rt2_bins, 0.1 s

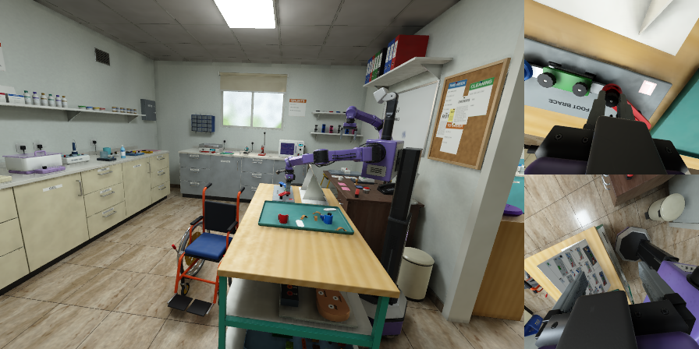R 361 -200 461, 0 0 -100, -94 -35 0, 94. L 597 283 67, 0 0 -100, -65 76 0, 24. Base. Camera -233 1651 523, 61 -76 -22, -78 -63 5

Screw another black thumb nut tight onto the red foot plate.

0 128 128 128 128 128 128 0 128 128 128 128 128 124 255 128 128 128
